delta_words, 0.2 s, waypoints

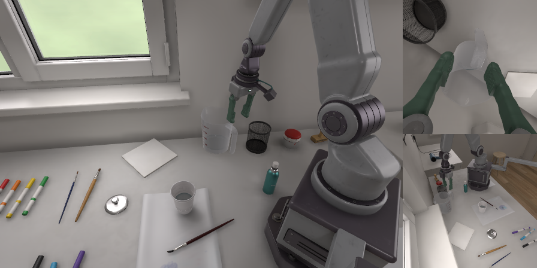R 120 376 597, -7 99 9, -83 -1 -55, 46. Camera 560, 0 61 80, 100 0 0

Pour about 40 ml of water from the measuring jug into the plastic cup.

R right 0 cw 1
